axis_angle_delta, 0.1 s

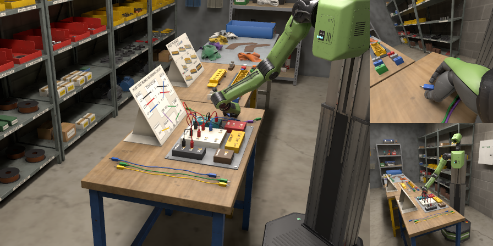R 195 -521 814, -20 -62 -76, -95 30 0, 13, tips 16 27 124, 16 67 126, 6 43 74, -10 40 66. Base. Camera 1469 1202 1676, -46 -79 -40, -87 50 1

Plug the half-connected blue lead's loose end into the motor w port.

position: 0.0 0.0 -0.2; rotation: -0.46 0.28 0.84 0.3; gripper: 0.6; thumb: 0.0 0.4 0.0; index: 0.0 -0.7 -0.1; middle: 0.0 0.0 0.0; ring: 0.0 0.0 0.0
base: 0.0 0.0 0.0
